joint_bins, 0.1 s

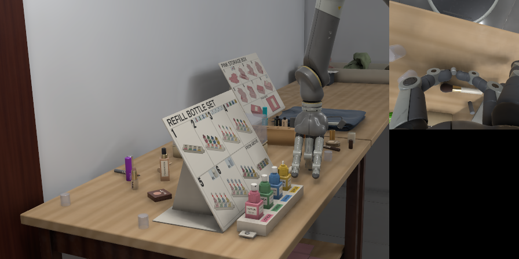R joints -19 33 -19 134 34 21 -140, 432 8 15, 0 1 -100, -15 99 1, 8, tips 0 -17 158, 30 124 157, 0 14 160, -30 121 160. Torso joints 748. Base. Camera -19 1629 543, 45 -86 -24, -89 -46 -3

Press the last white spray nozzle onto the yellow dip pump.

128 128 128 128 128 128 128 0 128 129 128 128 128 128 128 126 128 128 128 128 128 128 128 128
